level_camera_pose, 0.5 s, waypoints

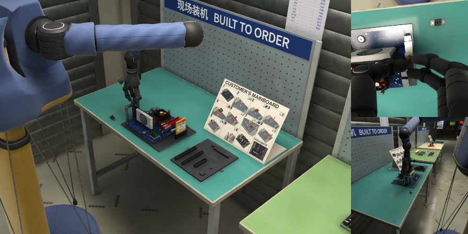R -228 1181 1995, -2 100 1, -55 -2 84, 1, tips 0 -14 159, 15 13 161, -15 5 158. Base. Camera 1309, 0 54 84, 100 -1 0
R443795749498600501445498584001t500500500i500500500m500500500 B500500500

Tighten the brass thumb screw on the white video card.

R443796747499600501532499595000t500506497i500491496
